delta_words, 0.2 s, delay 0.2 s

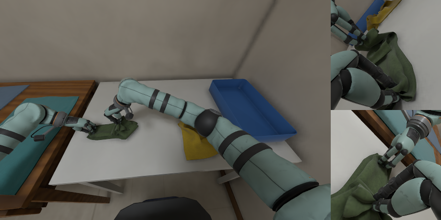R -212 423 290, 0 100 0, -100 0 -1, 0, tips 12 31 105, 18 40 105, 3 40 105. L -342 478 270, 23 97 5, -96 23 -18, 0, tips 12 -29 105, 18 -41 105, 2 -39 106. Base. Head -6 37. Camera 494, 2 76 65, 100 -2 0

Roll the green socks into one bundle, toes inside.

R left 17 down 25 away 4 ccw 10t501499498i499510501m500513501 L down 3 tipaway 0t503476490i498514493m503508496 B500500500
